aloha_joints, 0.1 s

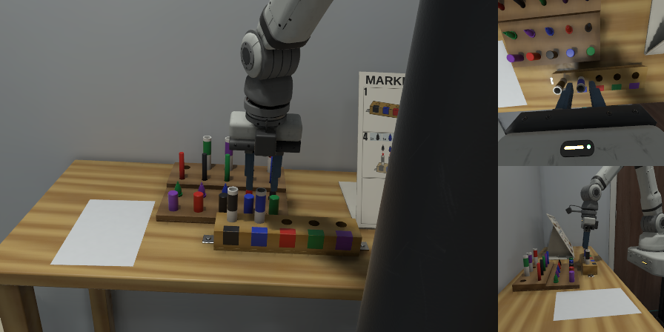R joints -21 17 119 -5 38 28, 494 153 114, 11 -1 -99, -6 -100 0, 30. Torso joints 417. Base. Camera -177 219 463, 90 -6 -43, -4 -100 4
[-0.363, 0.304, 2.079, -0.079, 0.656, 0.481, 0.27, 0.417, 0.000, 0.000, 0.000]

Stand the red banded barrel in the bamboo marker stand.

[-0.321, 0.344, 1.957, -0.066, 0.737, 0.425, 0.27, 0.417, 0.000, 0.000, 0.000]
